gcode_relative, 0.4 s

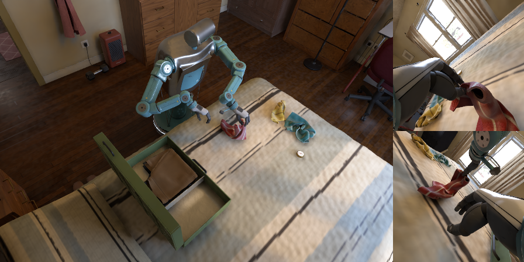R 506 -182 117, 19 9 -98, 89 41 21, 40, tips 15 19 124, 21 74 126, 4 74 125. L 725 -23 161, 35 13 -93, -87 -32 -37, 1, tips 14 -35 124, 21 -52 124, 4 -50 127. Base. Camera 1235 -1018 1409, -42 45 -79, 66 75 7

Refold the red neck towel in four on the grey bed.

T1 G91 G1 X0.0 Y0.0 Z0.0 A0.0 B0.0 C0.0 S39.7
T2 G91 G1 X9.9 Y8.1 Z-14.1 A0.3 B-1.6 C-4.7 S0.1
